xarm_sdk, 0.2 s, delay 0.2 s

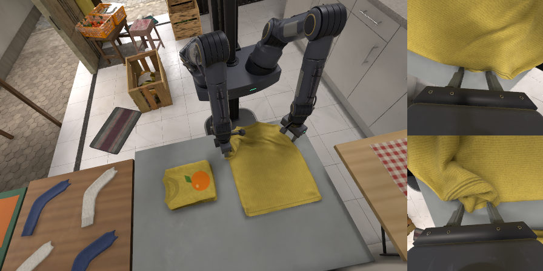R 424 -165 15, 1 0 -100, 100 0 1, 53. L 435 169 15, 1 0 -100, -93 -38 -1, 51. Base. Camera 866 -241 911, -53 -1 -85, 20 97 -14
right.set_servo_cartesian([424.4, -165.2, 15.1, 179.5, 0.0, 90.1])
right.set_gripper_position(412)
left.set_servo_cartesian([434.9, 169.4, 15.0, -179.5, -0.4, -67.9])
left.set_gripper_position(391)
base.move(0.0, 0.0, 0.0)

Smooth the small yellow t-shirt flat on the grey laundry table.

right.set_servo_cartesian([424.2, -165.6, 13.4, 180.0, -0.1, 90.1])
right.set_gripper_position(287)
left.set_servo_cartesian([434.7, 169.3, 13.4, -179.6, -0.2, -67.9])
left.set_gripper_position(288)
